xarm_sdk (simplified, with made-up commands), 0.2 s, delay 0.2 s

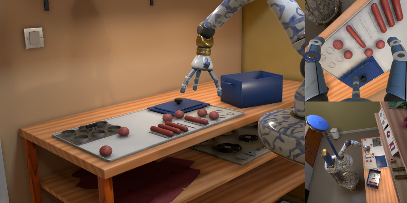R 531 61 132, 2 17 -99, 92 38 8, 142, tips 0 -88 144, 75 44 144, -76 44 143. Base. Camera -552 1283 505, 72 -64 -25, -67 -74 -4
arm.set_servo_cartesian([530.7, 60.6, 132.4, 175.1, -8.4, 113.2])
arm.set_gripper_position(850)
arm.move_thumb(0.0, -87.7, 143.6)
arm.move_index(75.4, 43.7, 143.7)
arm.move_middle(-75.8, 43.7, 143.4)
base.move(0.0, 0.0, 0.0)

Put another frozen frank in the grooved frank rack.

arm.set_servo_cartesian([525.6, 156.7, 107.4, 175.1, -8.6, 116.0])
arm.move_thumb(0.0, -87.4, 143.7)
arm.move_index(75.6, 43.5, 144.0)
arm.move_middle(-76.1, 43.3, 143.7)
base.move(0.1, 0.2, 0.0)
